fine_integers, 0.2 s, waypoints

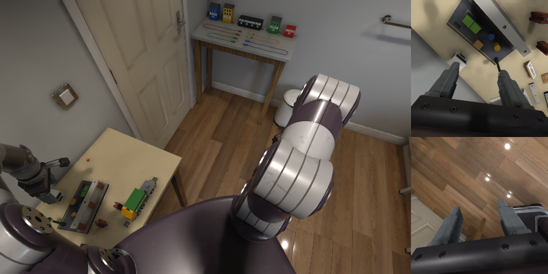R 257 -466 161, 17 -24 -96, -99 -2 -17, 64. L 428 412 179, -3 17 -99, -100 -3 2, 70. Base. Camera 6 -19 883, 51 -21 -83, -38 -93 0
25650,-46622,16061,21590,-21643,4499,6383,42820,41158,17885,-21759,21161,2089,6956,0,0,0

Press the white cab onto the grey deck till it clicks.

25721,-46843,15939,21602,-21662,4463,6383,42853,40931,17960,-21732,21144,2135,6956,-87,1438,-33
